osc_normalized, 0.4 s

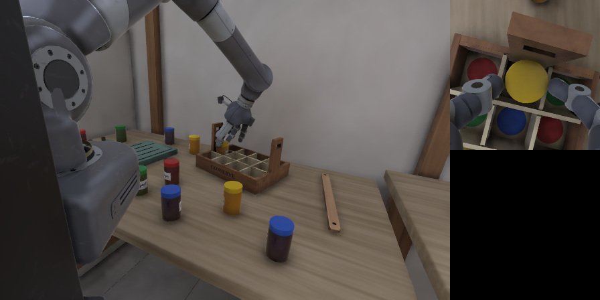R 634 -290 103, 30 34 -89, 82 -57 6, 49, tips 0 -36 175, 30 95 176, 0 36 178, -30 97 176. Base. Camera -227 -222 364, 94 -8 -33, -7 -100 5

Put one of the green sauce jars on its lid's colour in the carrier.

[0.006, 0.014, 0.472, 0.003, -0.008, -0.008, 0.15, 0.000, -0.031, 0.000, 0.000, 0.146, -0.093, 0.000, 0.030, 0.000, 0.000, 0.131, -0.089, 0.000, 0.000, 0.000]
